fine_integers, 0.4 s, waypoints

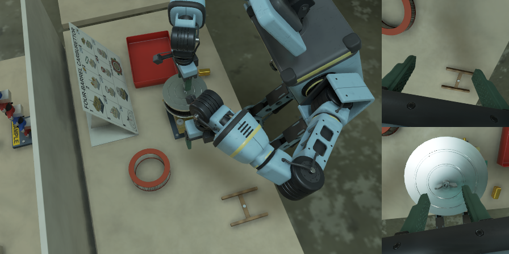R 490 -2 262, 1 1 -100, 10 -99 0, 52. L 493 238 255, 0 0 -100, -100 0 0, 90. Base. Camera 664 686 1236, -13 -46 -88, -96 28 -1
49006,-190,26226,-31317,-1628,-187,5166,49334,23752,25508,22180,-22246,7,9000,0,0,0

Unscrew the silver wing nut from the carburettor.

49060,-251,25639,-29848,9438,-132,5166,49325,23745,25519,22181,-22247,5,9000,7,-12,1
